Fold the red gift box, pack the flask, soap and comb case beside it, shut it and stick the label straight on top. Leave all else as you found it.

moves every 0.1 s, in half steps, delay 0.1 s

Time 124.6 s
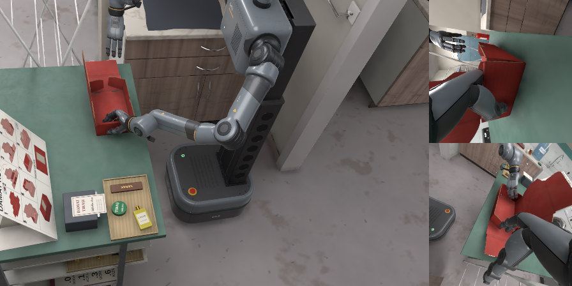C553 R474857627501598521500521402096t517487622i529604624m506606625r482607621e536801700 L476888534431572490514500401003t517466623i524446625m506446624r487448621e581805483

L507504462500506500500
L508502460498506499500
L505502470
L502502488
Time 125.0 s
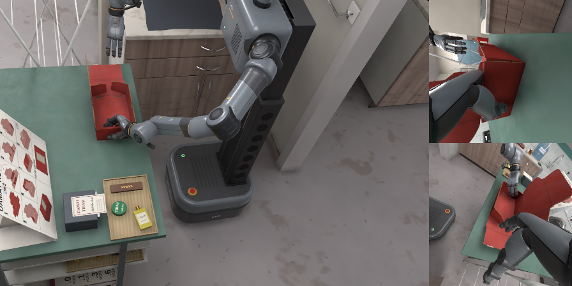C553 R474857627501598521500521402096t517487622i529604624m506606625r482607621e536801700 L477888527430571493510500401003t517466623i524446625m506446624r487448621e572790481

hold
hold
R502502488504496501500t500502501i500498501m500498500r500497500 L501500503500496500500t501479492i499516492m500506497r500505498
R503502475508494501500t500507502i499493501m500493500r501492500 L499498502501494503500t500492498i499506498m500502499r500502499
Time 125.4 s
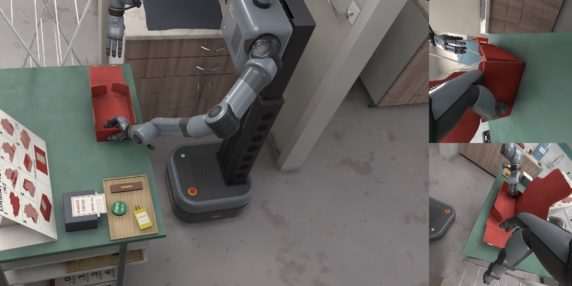C553 R474857627501598521500521402096t517487622i529604624m506606625r482607621e536801700 L478888527431572492510500401003t517466623i524446625m506446624r487448621e571790482

R505502468510492502500t500511502i499489501m500489500r501488500 L499496504501494504500t500501500i500499500m500499500r500499500
R503500469510492502500t500513501i499489500m500489500r501488500 L497492497500492506500i500498500r500499500
R505502470508492501500t500510500i499491499m500489499r501488500 L498492493498490506500t500501500i500498500m500498500r500498500
R504502472508492501500i500498500m500495500r500495500 L497490490498490506500t500501500i500498500m500498500r500498499
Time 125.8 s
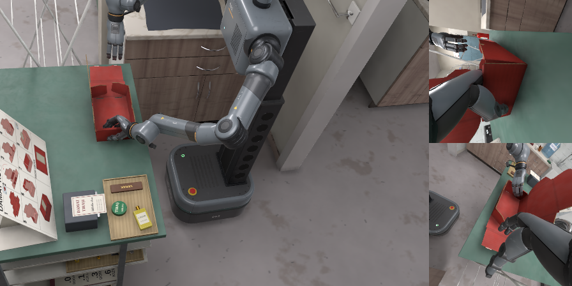C553 R475858620498596528505528404079t517498624i528592625m506595625r483593621e532802696 L477887526429570488517500401008t517469623i524444625m506445624r487446622e582801480

R504502472508492501500i500497500m500495500r500496500 L496492492501490504500t500504500i501494500m500493500r499493500
R501504473510492502500t500502498m500496500 L496492494501490504500t500510500i501487500m500488500r499487500
R499506474510492502500t500499500i500496500m500497500 L501486496499490504500t500515500i501486500m500488500r499485499
R496504475508492501500t500511501i499491500m500494500r500499500 L505476498499492504500t500517500i502483500m500483501r499485499
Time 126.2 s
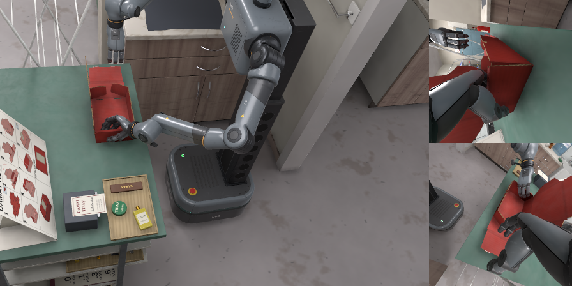C553 R475859614495593536511536407067t517504624i527587625m506588625r484588621e527803688 L477885524429568482525500403028t517478624i525433625m506434624r486434622e593815484

R494506475t500503500i500499500m500499500 L512460502500496500500t500517500i502482500m500482501r499484500
R487508476502498501500t500512500i500497500m500498500 L517448506502496494500t500517500i502481499m500481500r498481500
R482512479t500497499i500504500m500502500 L518442509504492482500t500516500i502483500m500483500r499484501e515486488
R478510479 L517444512508490471500t500509500m500488500r499487500e497478486
